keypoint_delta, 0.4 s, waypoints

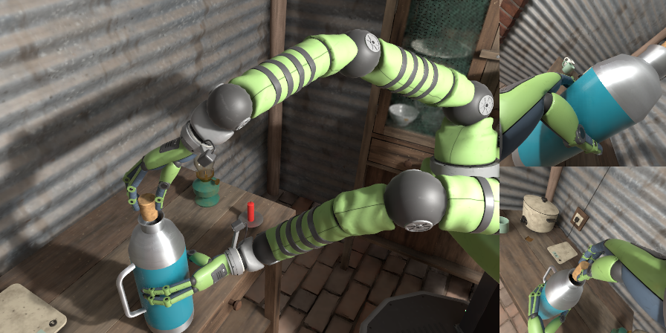R -170 532 625, -11 99 1, -99 -11 9, 27, tips 18 56 144, 27 97 146, 6 99 145. L -207 737 639, -95 17 27, 27 1 96, 110, tips 19 14 145, 25 -111 143, 8 -112 144. Camera 899, 0 58 82, 100 1 0

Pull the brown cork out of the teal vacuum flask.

R507466512485498501514501498t504530488i498485500m500486499 L501502499497500487505502516t500443500i497542501m499523499
